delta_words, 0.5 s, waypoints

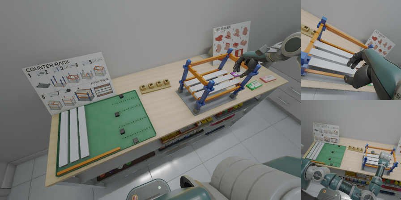R 435 370 461, -2 100 2, -11 -2 99, 26, tips 15 27 124, 24 68 126, 6 67 125, -10 40 66, -21 39 60. Base. Head -19 52. Camera 1532, 0 79 62, 100 0 0

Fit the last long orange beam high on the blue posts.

R right 3 down 2 away 2 tipaway 0t500500500m500500500r500500500l500500500 B491536464
